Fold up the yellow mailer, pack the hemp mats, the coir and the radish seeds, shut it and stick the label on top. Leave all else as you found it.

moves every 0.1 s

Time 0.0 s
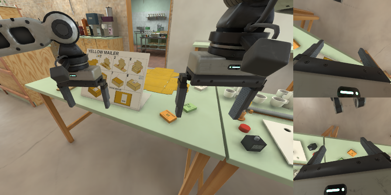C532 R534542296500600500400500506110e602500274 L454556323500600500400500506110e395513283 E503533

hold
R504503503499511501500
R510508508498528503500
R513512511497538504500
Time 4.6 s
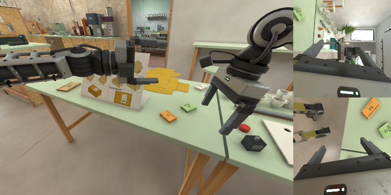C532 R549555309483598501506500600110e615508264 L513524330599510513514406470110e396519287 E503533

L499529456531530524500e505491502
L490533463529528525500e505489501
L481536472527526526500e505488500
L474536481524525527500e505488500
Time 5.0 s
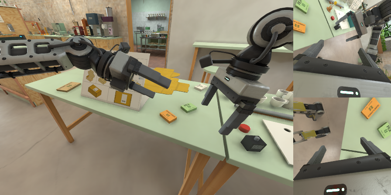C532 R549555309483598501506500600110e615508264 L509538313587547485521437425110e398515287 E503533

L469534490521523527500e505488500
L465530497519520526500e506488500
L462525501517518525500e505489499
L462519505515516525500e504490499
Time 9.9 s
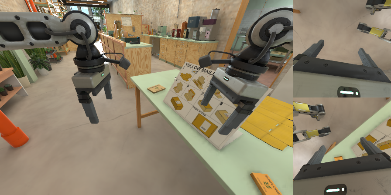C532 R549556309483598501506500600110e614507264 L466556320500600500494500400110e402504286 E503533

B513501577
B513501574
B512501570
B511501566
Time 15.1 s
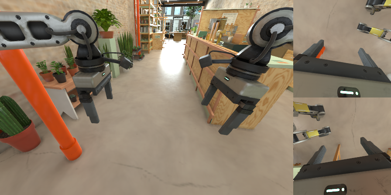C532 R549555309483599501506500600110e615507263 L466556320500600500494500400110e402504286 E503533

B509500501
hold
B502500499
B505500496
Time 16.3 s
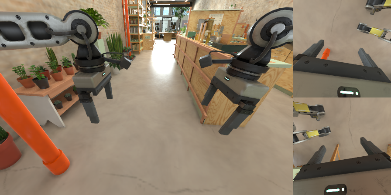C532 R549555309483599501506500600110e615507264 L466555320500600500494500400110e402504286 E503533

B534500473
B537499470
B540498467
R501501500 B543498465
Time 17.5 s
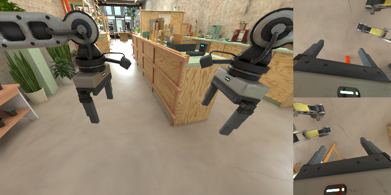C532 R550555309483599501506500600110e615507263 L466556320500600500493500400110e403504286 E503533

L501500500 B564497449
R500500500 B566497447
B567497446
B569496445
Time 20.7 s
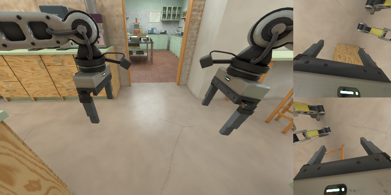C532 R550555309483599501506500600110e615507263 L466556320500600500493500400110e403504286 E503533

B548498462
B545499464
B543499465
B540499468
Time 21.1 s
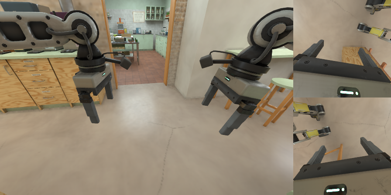C532 R550555309483599501506500600110e615507263 L466556320500600500493500400110e403504286 E503533

L500500500 B537499470
B534499473
B531499475
B527499478
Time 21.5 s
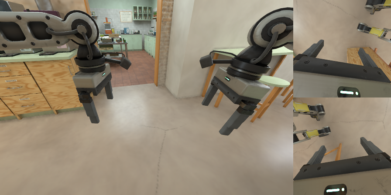C532 R550555309483599501506500600110e615507263 L466556320500600500493500400110e402504286 E503533

B524500481
B521500483
R499500501 L499500500 B518500485
B515500488
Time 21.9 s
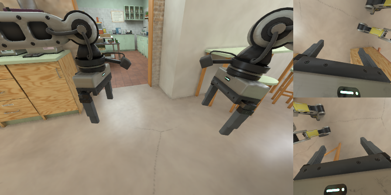C532 R550555309483599501506500600110e615507263 L466556320500600500493500400110e402504286 E503533

B511500491
B507500494
B504500497
hold
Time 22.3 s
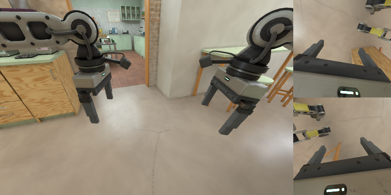C532 R549556310483599501506500600110e615507264 L466556320500600500493500400110e402504286 E503533

hold
hold
E496500
E478501
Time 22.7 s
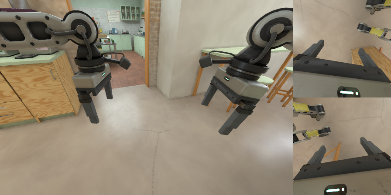C532 R549555310483599501506500600110e614507264 L466556320500600500494500400110e402504286 E503533

E450502
E417504
E387505
E365506
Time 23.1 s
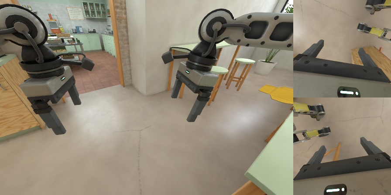C533 R523555321483599496476500597110e598507296 L440555305500600500523500403110e389504254 E486534

E352506
E351507
E360506
E380505
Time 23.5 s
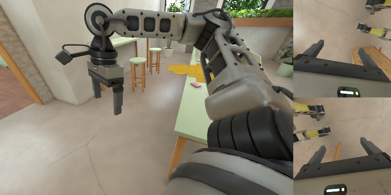C535 R463555315489599487423500564110e538506341 L405555254500600500577500436110e395503182 E449535

E408504
E443503
hold
hold
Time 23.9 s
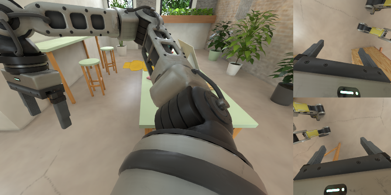C536 R437554299494599484407500536110e500506347 L402554223500600500593500464110e415503152 E431536

hold
hold
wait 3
E512502
E536506
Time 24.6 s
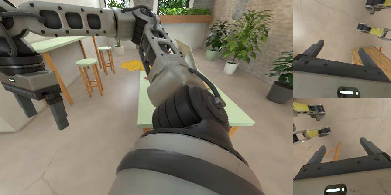C536 R437554299494599484407500536110e500506347 L402554223500600500593500464110e415503152 E431536

E568511
E600517
E626521
E643524
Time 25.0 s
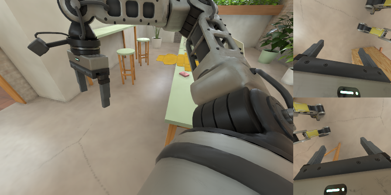C539 R467553318488599487426500568110e544505340 L407553260500600500573500432110e393502189 E452540

E648525
E642525
E624522
E597517
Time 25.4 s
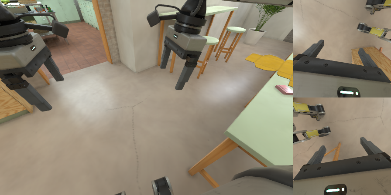C545 R526551322483599496480500598110e601502295 L443551310500600500520500402110e390499260 E488546

E562510
hold
hold
hold
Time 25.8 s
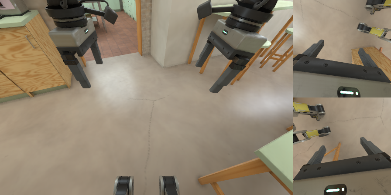C547 R545550315483599500501500600110e612502272 L461550320500600500499500400110e399499283 E500548

hold
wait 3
B501500499
B504500498
B507500496
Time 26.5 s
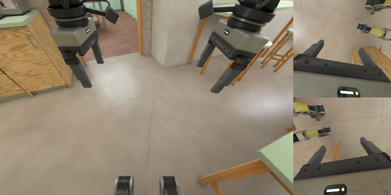C547 R545550315483599500501500600110e613502272 L461550321500600500498500400110e399499284 E500548

B511500494
B514500492
B518500490
B521500488
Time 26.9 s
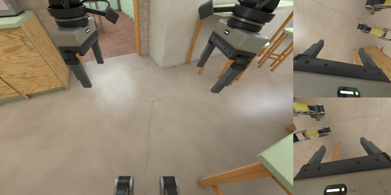C547 R545550315483599500501500600110e613502272 L461550321500600500498500400110e399499284 E500548

B524500487
B527499485
B530499483
B534499481
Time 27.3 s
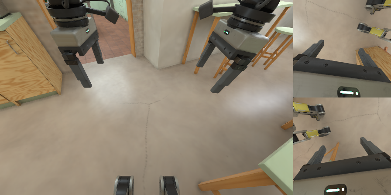C547 R545550315483599500501500600110e613502272 L461550321500600500498500400110e399499284 E500548

B537500479
B540499477
B542499476
B545499475
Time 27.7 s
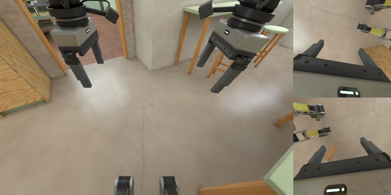C547 R545550315483599500501500600110e613502272 L461550321500600500498500400110e399499284 E500548

B548499473
B550499471
B553499470
L501500500 B555498469
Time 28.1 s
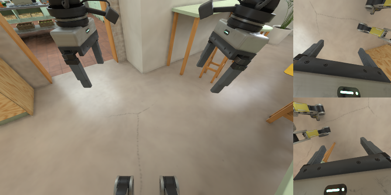C547 R545550315483599500501500600110e613502272 L461550321500600500498500400110e399499284 E500548

B558498468
R501500500 B560498466
B562498465
B564498464
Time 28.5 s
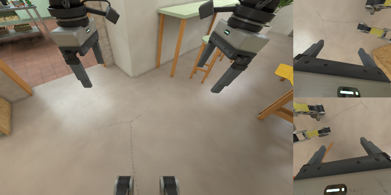C547 R545550315483599500501500600110e613502272 L462550321500600500498500400110e400499284 E500548

B565498463
B567498462
B569497461
B570497460
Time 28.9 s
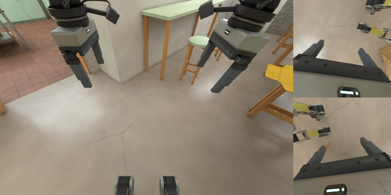C547 R545550315483599500501500600110e613502272 L462550321500600500498500400110e400499284 E500548

B571497460
B572498460
B573498459
B574497458
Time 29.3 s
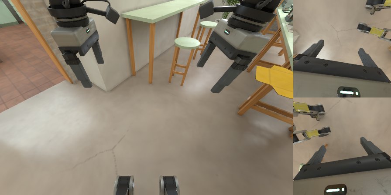C547 R545550315483599500501500600110e613502272 L462550321500600500498500400110e400499284 E500548

B575497458
B575497457
B575497457
B576497457
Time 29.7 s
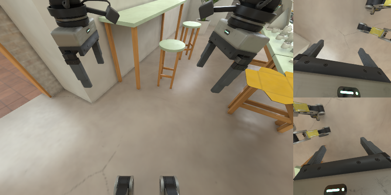C547 R545550315483599500501500600110e613502272 L462550321500600500498500400110e400499284 E500548

B576497458
B575497458
B575497458
B575497457
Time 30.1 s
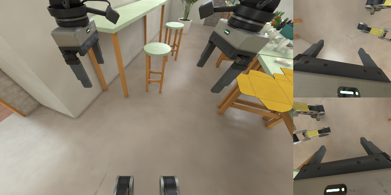C547 R545550315483599500501500600110e613502272 L462550321500600500498500400110e400499284 E500548

B574497458
B573497459
B572497459
B571498459
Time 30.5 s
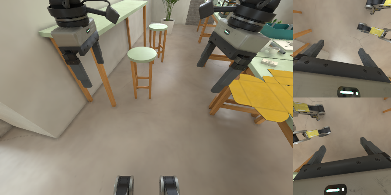C547 R545550315483599500501500600110e613502272 L462550321500600500498500400110e400499284 E500548

B570498460
B569498462
B567497463
B565497463
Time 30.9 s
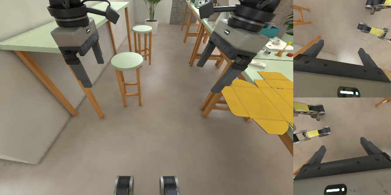C547 R545550315483599500501500600110e613502272 L462550321500600500498500400110e400499284 E500548

B563498464
B562499465
B560498466
B558498467
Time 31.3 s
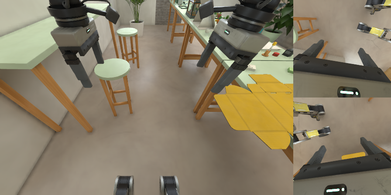C547 R545550314483599500501500600110e613502272 L462550321500600500498500400110e400499284 E500548

B555498469
B553499470
B550499472
B548499473
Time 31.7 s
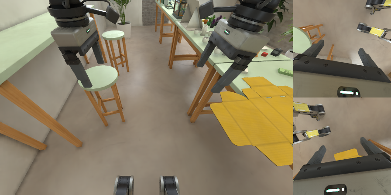C547 R545550315483599500501500600110e613502272 L462550321500600500498500400110e400499284 E500548

B545499474
B542499476
B539499478
B537499480
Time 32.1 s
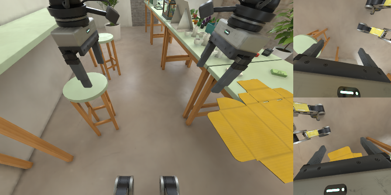C547 R545550315483599500501500600110e613502272 L462550321500600500498500400110e400499284 E500548

B534500481
B530500483
R499500500 L499500499 B527500484
B524499486
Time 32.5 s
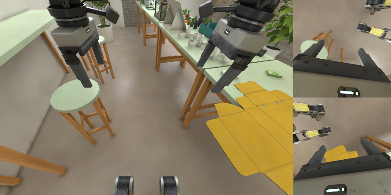C547 R545550315483599500501500600110e613502272 L462550320500600500498500400110e400499284 E500548

B521499488
B517500491
B514500492
B510500494
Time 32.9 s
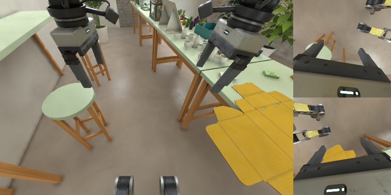C547 R545550315483599500501500600110e613502272 L461550320500600500498500400110e399499284 E500548

B507500496
B504500498
hold
hold
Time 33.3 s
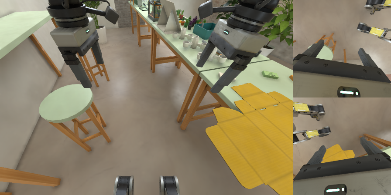C547 R545550315483599500501500600110e612502272 L461550320500600500498500400110e399499284 E500548

hold
B501500498
B503500493
B505500485
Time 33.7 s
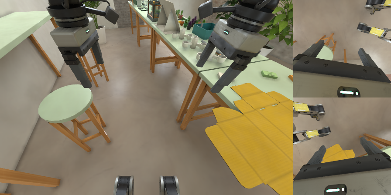C547 R545550315483599500501500600110e613502272 L462550320500600500498500400110e399499284 E500548

B508500477
B511500470
B513499463
R501500500 L501500501 B515499456
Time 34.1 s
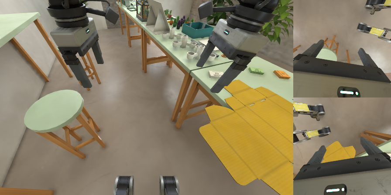C547 R545550315483599500501500600110e613502272 L462550320500600500498500400110e400499284 E500548

B517499450
B520499444
B522499438
B523499433
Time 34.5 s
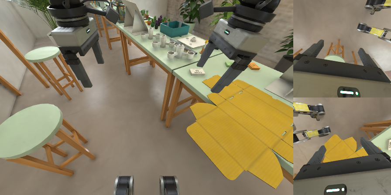C547 R545550315483599500501500600110e613502272 L462550321500600500498500400110e400499284 E500548

B524499429
B525498426
L501500500 B527498423
R501501500 B528498420
